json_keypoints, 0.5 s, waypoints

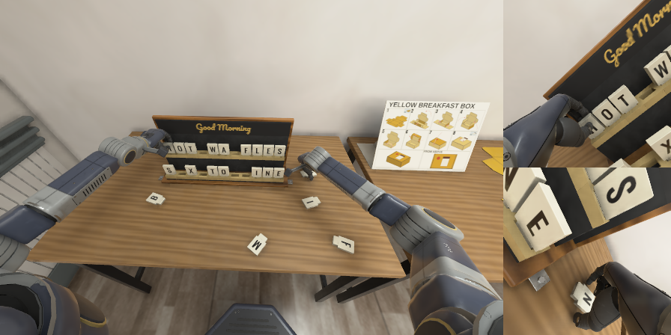R 671 -223 815, 10 -36 -93, 97 26 0, 38, tips 14 10 125, 15 83 125, 6 43 74, -10 41 66, -21 39 60. L 663 373 941, 41 2 -91, -91 7 -41, 4, tips 18 -51 120, 20 -70 126, 4 -69 126, -10 -40 67, -21 -39 59. Base. Camera 114 4 1418, 69 3 -72, 4 -100 0
{"right": {"points": [659.5, -179.2, 925.8, 643.2, -230.3, 814.6, 699.1, -215.3, 814.6], "thumb": [14.5, 10.3, 124.6], "index": [14.8, 83.2, 125.5], "middle": [6.3, 43.3, 74.0], "ring": [-10.0, 40.6, 65.8], "little": [-21.1, 39.0, 59.6]}, "left": {"points": [613.7, 370.8, 1050.6, 652.0, 374.1, 936.4, 673.4, 372.5, 945.9], "thumb": [17.8, -51.0, 120.1], "index": [20.4, -69.8, 126.4], "middle": [4.0, -69.2, 126.1], "ring": [-9.8, -40.3, 66.5], "little": [-20.9, -39.0, 59.3]}, "base": [0.0, 0.0, 0.000]}

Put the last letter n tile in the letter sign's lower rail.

{"right": {"points": [659.7, -179.1, 925.1, 654.8, -227.1, 813.9, 687.8, -218.3, 813.9], "thumb": [15.5, 27.7, 122.7], "index": [16.1, 63.7, 123.6], "middle": [6.3, 43.2, 72.0], "ring": [-10.0, 40.6, 63.7], "little": [-21.1, 39.0, 57.6]}, "left": {"points": [614.7, 371.2, 1063.1, 648.7, 374.9, 946.9, 678.2, 372.6, 960.0], "thumb": [17.7, -46.3, 120.6], "index": [19.5, -75.0, 126.5], "middle": [3.9, -74.2, 126.3], "ring": [-9.6, -40.6, 66.2], "little": [-20.6, -39.0, 59.2]}, "base": [0.0, -0.1, 0.000]}
